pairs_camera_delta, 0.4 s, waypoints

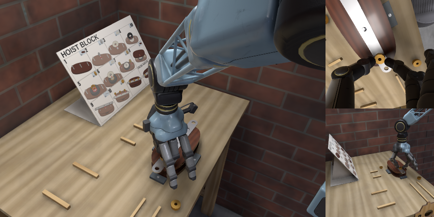R 3 133 807, -3 77 64, 48 57 -66, 20, tips 0 -22 175, 30 107 170, 0 21 177, -30 107 169. Camera 688, 2 -78 -63

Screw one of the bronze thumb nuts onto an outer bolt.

position x=+2 y=+3 z=+2 rotation rx=+0.0 ry=-12.8 rz=-11.4 grip=+2 thumb thumb_x=+0 thumb_y=-1 thumb_z=+0 index index_x=+0 index_y=+0 index_z=+0 middle middle_x=+0 middle_y=+1 middle_z=+0 ring ring_x=+0 ring_y=-1 ring_z=+1
